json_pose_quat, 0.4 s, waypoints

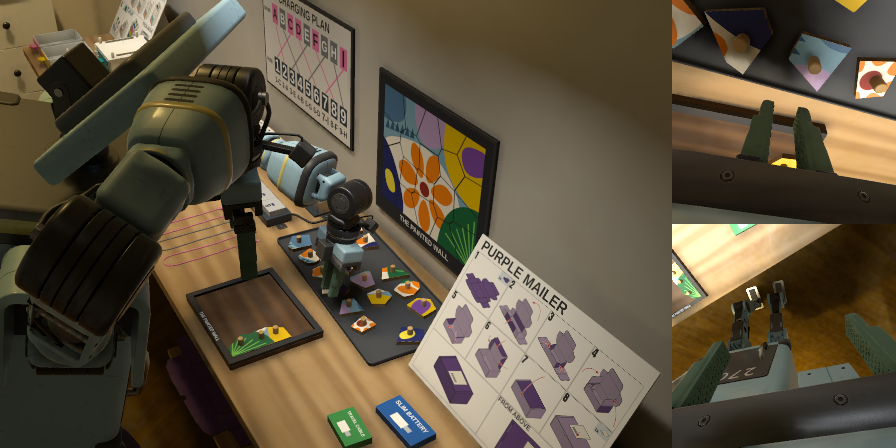R 256 -201 1294, 0 0 -100, 0 -100 0, 110. L 465 227 863, -22 -6 -97, 27 -96 0, 21. Base. Camera 188 -1056 1873, 19 82 -54, 97 -22 0
{"right": {"position": [0.256, -0.201, 1.294], "rotation": [0.001, 1.000, 0.000, 0.002], "gripper": 0.110}, "left": {"position": [0.465, 0.227, 0.863], "rotation": [0.016, 0.984, 0.137, -0.112], "gripper": 0.021}, "base": [0.000, 0.000, 0.000]}

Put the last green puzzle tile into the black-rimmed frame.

{"left": {"position": [0.605, 0.302, 0.864], "rotation": [0.002, 0.990, 0.138, -0.015]}}
